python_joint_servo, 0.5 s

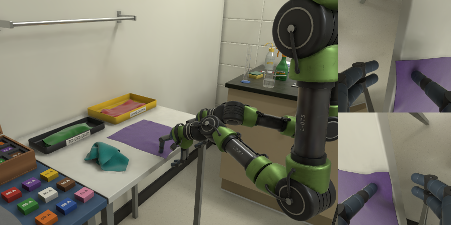R joints -31 -13 115 -47 -47 -128, 504 -80 -2, 49 -1 -87, -87 9 -49, 52, tips 0 -36 145, 12 34 146, -12 34 147. L joints -25 -15 116 -42 -42 -133, 505 106 -2, 49 0 -87, 87 8 49, 51, tips 0 35 145, 12 -33 146, -12 -33 146. Torso joints 610. Base. Camera -14 890 549, 51 -77 -37, -83 -56 2
right.servo_j([-0.534, -0.232, 2.001, -0.815, -0.817, -2.231])
right.gripper.move(0.052)
right.move_thumb(0.000, -0.036, 0.145)
right.move_index(0.012, 0.034, 0.146)
right.move_middle(-0.012, 0.034, 0.147)
left.servo_j([-0.442, -0.270, 2.029, -0.726, -0.730, -2.327])
left.gripper.move(0.051)
left.move_thumb(0.000, 0.035, 0.145)
left.move_index(0.012, -0.033, 0.146)
left.move_middle(-0.012, -0.033, 0.146)
torso.move(0.610)
base.move(0.000, 0.000, 0.000)

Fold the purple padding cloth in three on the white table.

right.servo_j([-0.579, -0.295, 1.983, -1.068, -0.731, -1.984])
right.gripper.move(0.037)
right.move_thumb(0.000, -0.031, 0.145)
right.move_index(0.012, 0.027, 0.146)
right.move_middle(-0.012, 0.028, 0.146)
left.servo_j([-0.480, -0.334, 2.012, -0.995, -0.625, -2.061])
left.gripper.move(0.035)
left.move_thumb(0.000, 0.031, 0.145)
left.move_index(0.012, -0.027, 0.146)
left.move_middle(-0.012, -0.027, 0.146)
